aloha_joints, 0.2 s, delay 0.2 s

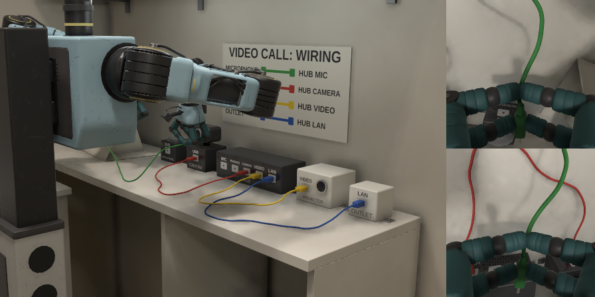R joints 78 12 -82 101 71 -86 -3, 418 76 974, 15 18 -97, 0 98 19, 0, tips 19 0 107, 19 11 106, -19 11 108, -19 -10 108. L joints -12 107 6 121 94 -72 -43, 409 376 995, 12 6 -99, -21 98 3, 0, tips 19 5 108, 19 -6 108, -19 -11 107, -19 10 107. Torso joints 722. Base. Camera -564 -1172 1297, 65 73 -20, 75 -66 0
[-0.216, 1.867, 0.105, 2.118, 1.638, -1.250, -0.758, 0.00, 0.019, 0.005, 0.108, 0.019, -0.006, 0.108, -0.019, -0.011, 0.107, -0.019, 0.010, 0.107, 1.354, 0.213, -1.430, 1.754, 1.239, -1.503, -0.047, 0.00, 0.019, 0.000, 0.107, 0.019, 0.011, 0.106, -0.019, 0.011, 0.108, -0.019, -0.010, 0.108, 0.722, 0.000, 0.000, 0.000]

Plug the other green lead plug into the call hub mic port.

[-0.907, 2.173, 0.426, 1.749, 1.868, -0.971, -1.053, 0.00, 0.019, -0.008, 0.096, 0.019, 0.012, 0.089, -0.019, 0.008, 0.090, -0.019, -0.008, 0.090, 1.317, 0.007, -1.521, 1.286, 1.307, -1.526, -0.414, 0.00, 0.019, 0.010, 0.097, 0.019, -0.004, 0.092, -0.019, -0.009, 0.089, -0.019, 0.009, 0.089, 0.722, 0.000, 0.000, 0.000]
